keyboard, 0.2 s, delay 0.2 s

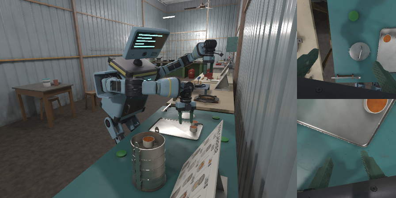R 215 413 910, 2 99 -10, 98 0 17, 57. L 467 169 1295, 0 100 1, -65 0 -76, 110. Base. Camera 534, -1 28 96, 100 3 0

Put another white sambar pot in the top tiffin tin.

R> d27 f18 w33 k1 q1
